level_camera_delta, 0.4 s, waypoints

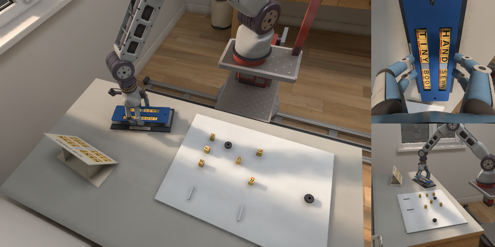R -250 711 562, 1 100 -1, 13 1 99, 74, tips 18 -43 147, 18 47 147, -18 47 147, -18 -43 146. Camera 758, -7 82 57, 100 8 0

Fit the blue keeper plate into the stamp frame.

R500506500500500500485t500511499i500479498m500478498r500525496
